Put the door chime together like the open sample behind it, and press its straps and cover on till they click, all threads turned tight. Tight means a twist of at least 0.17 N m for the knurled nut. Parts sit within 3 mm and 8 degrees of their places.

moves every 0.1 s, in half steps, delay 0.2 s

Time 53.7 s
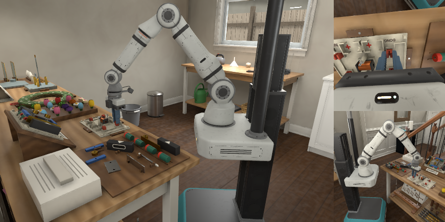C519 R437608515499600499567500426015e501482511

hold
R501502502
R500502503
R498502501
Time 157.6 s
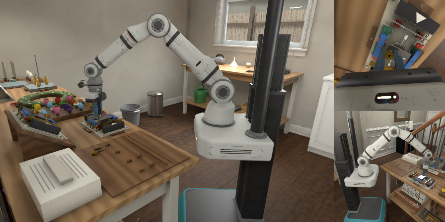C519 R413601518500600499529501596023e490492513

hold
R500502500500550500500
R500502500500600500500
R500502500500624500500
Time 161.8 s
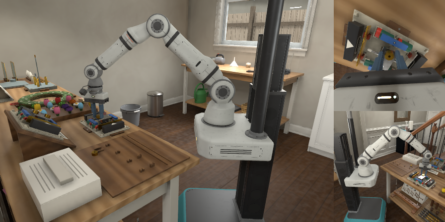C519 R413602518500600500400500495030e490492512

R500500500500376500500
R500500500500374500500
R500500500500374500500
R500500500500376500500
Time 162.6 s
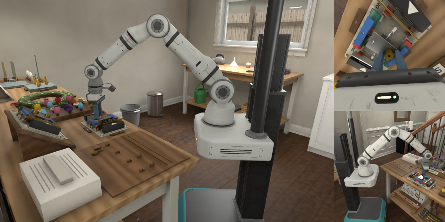C519 R413602518499600499516499401030e490492513

R500500500500376500500
R500500500500376500500
R500498500501374502500
R500500500501374502500
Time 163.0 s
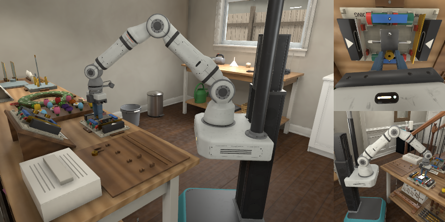C519 R413602518500600499587500450030e490492513

R500500500500376500500
R500500500500376500500
R500500500500376500500
R502498499500376500500
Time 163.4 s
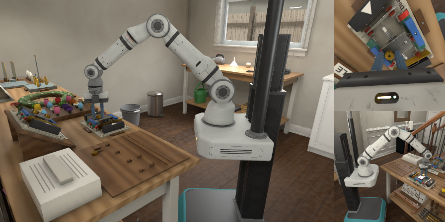C519 R413602518500600499593500537030e490492513

R500500500500384500470
R500500500500424500500
R500500500500470500500
hold
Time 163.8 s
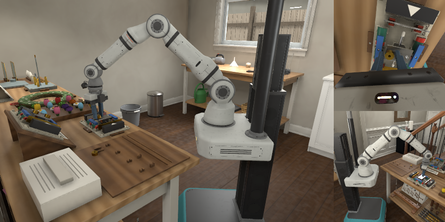C519 R413602518500600500534500594028e490492513

hold
hold
R500498500500550500500
R500498500500600500500
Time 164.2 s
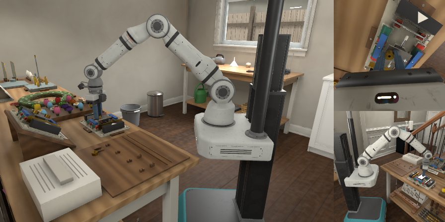C519 R413602518500600500529500596022e490492513

R500498500500622500500
R500498500500624500500
R500498500500624500500
R500498500500626500500
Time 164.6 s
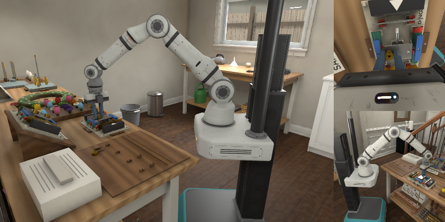C519 R413602518500600499588500547022e490492513

R500498500500626500500
R500498500500624500500
R500498500500624500500
R500498500500626500500
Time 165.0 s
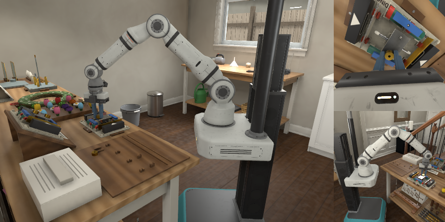C519 R413602518500600499592500461022e490492513

R500498500500626500500
R500498500500624500500
R500498500500624500500
R500498500500626500500
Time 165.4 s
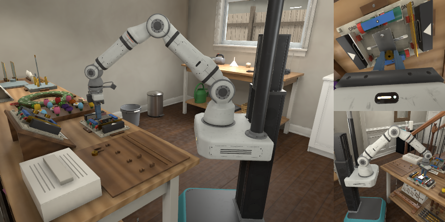C519 R413602518499600499527499404022e490492513

R500500500500626500500
R500500500500624500500
R500500500500624500500
R500500500499626498500
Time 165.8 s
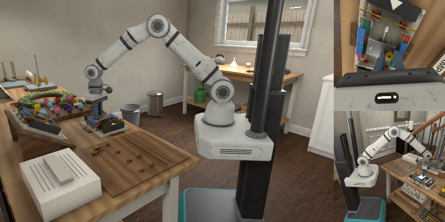C519 R413602518499600500441499419022e490492513

R500500500499626498500
R500500500500626500500
R500500500500624500500
R500500500500624500500
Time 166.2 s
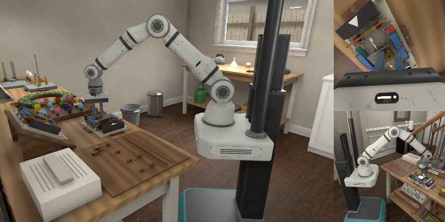C519 R413602518500600499400500496022e490492513

R500500500500626500500
R500500500500626500500
R500500500500624500500
R500498500499616498510
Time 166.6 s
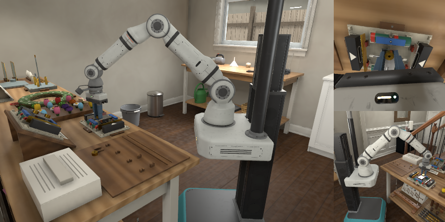C519 R413602518499600499434500575022e490492513

R500498500499576498508
R500498500500530500500
hold
hold
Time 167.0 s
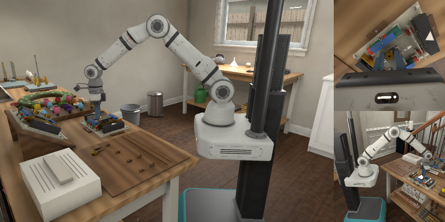C519 R413602518500600499484501599030e490492513

hold
R500500500500450500500
R500500500500400500500
R500500500500378500500
R500500500500376500500
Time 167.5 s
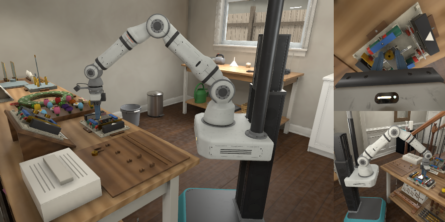C519 R413602518500600499462501593030e490492513

R502500499500374500500
R502500499500374500500
R500498500500376500500
R500498500500376500500
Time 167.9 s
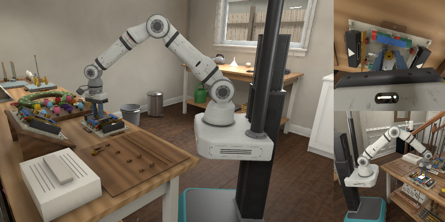C519 R413602518500600500402500517030e490492512

R501498502500376500500
R503500500500374500500
R500500500500374500500
R500500500500374500500
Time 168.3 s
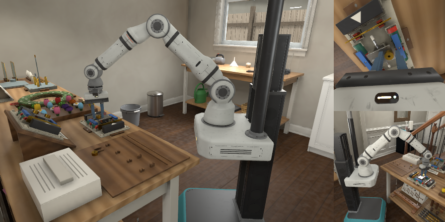C519 R413602518500600500418500443030e490492512

R500500500500376500500
R500498500500376500500
R500498500500376500500
R500498500500374500500
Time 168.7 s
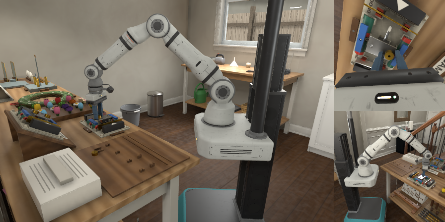C519 R413602518499600500493500400030e490492513

R501500502500374500500
R500500500500376500500
R500500500500376500500
R500498500500376500500
